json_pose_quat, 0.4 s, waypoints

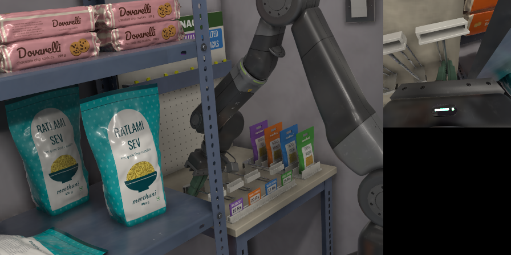R 544 231 39, 33 36 -87, -33 91 25, 3. Base. Camera -539 658 547, 89 -36 -27, -40 -91 -10
{"arm": {"position": [0.544, 0.231, 0.039], "rotation": [0.195, -0.141, 0.958, 0.157], "gripper": 0.003}, "base": [0.000, 0.000, 0.000]}

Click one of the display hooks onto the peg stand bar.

{"arm": {"position": [0.561, 0.235, 0.105], "rotation": [0.194, -0.141, 0.958, 0.157], "gripper": 0.006}}
